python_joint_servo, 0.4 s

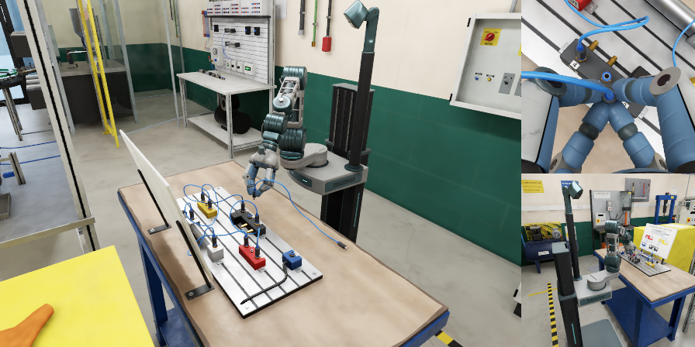R joints -15 -28 -9 131 7 22 129, 550 289 132, 51 31 -80, 7 -95 -32, 6, tips 0 -17 155, 18 0 156, 0 9 151, -8 0 150. Torso joints 536. Base. Camera 1053 1200 706, -45 -78 -43, -87 50 -1
arm.servo_j([-0.256, -0.483, -0.153, 2.283, 0.125, 0.379, 2.244])
arm.gripper.move(0.006)
arm.move_thumb(0.000, -0.017, 0.155)
arm.move_index(0.018, 0.000, 0.156)
arm.move_middle(0.000, 0.009, 0.151)
arm.move_ring(-0.008, 0.000, 0.150)
torso.move(0.536)
base.move(0.000, 0.000, 0.000)

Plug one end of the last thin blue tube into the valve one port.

arm.servo_j([-0.257, -0.439, -0.111, 2.274, 0.076, 0.378, 2.427])
arm.gripper.move(0.000)
arm.move_thumb(0.000, 0.013, 0.133)
arm.move_index(-0.027, 0.000, 0.116)
arm.move_middle(0.000, -0.025, 0.120)
arm.move_ring(0.025, 0.000, 0.120)
